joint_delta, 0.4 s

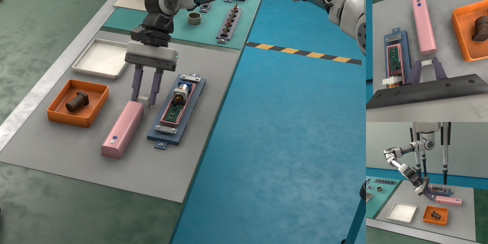R joints 56 87 -89 104 -68 62 -43, 750 108 22, 6 62 -78, 100 -8 1, 31. Torso joints 486. Base. Camera 493 1120 792, 12 -77 -63, -98 -18 3

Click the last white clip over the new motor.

R527532542534533525524490 B500500500
